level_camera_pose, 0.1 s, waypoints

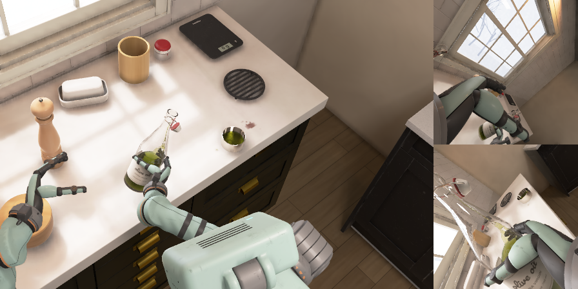R -44 1233 898, -59 -4 81, 72 43 54, 78, tips 10 -9 103, 18 82 105, 4 81 106. L -189 934 620, 84 3 54, 54 -7 -84, 81, tips 13 10 103, 18 -89 104, 3 -90 105. Camera 1376, 10 79 61, 99 -12 0
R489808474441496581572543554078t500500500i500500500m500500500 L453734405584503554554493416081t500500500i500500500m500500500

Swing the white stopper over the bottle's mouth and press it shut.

R480807467438496579575528560062t504536502i499476501m500479497 L452743413583504555555492417081
